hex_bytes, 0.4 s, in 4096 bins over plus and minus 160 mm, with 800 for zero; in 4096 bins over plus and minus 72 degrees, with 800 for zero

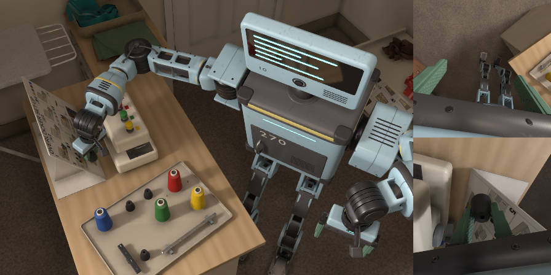R -400 1245 889, -17 98 11, -57 -1 -82, 29. L 352 1024 459, -1 100 0, -90 -1 43, 110. Base. Camera 1430, 1 79 61, 100 -1 0

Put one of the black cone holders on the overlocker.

34B4D27C77FB8057F0C9F800800800800800800000800800800
